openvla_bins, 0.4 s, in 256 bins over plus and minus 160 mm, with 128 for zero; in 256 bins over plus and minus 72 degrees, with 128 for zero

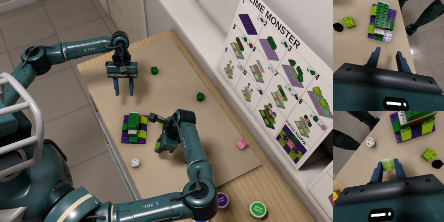R -25 124 1314, -39 46 80, 13 -83 55, 30. L -164 -72 1414, 1 86 52, -100 -2 5, 44. Base. Camera 1242, -4 -56 -83

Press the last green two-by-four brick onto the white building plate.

106 117 129 129 150 161 43 126 125 133 128 128 128 103 128 128 128
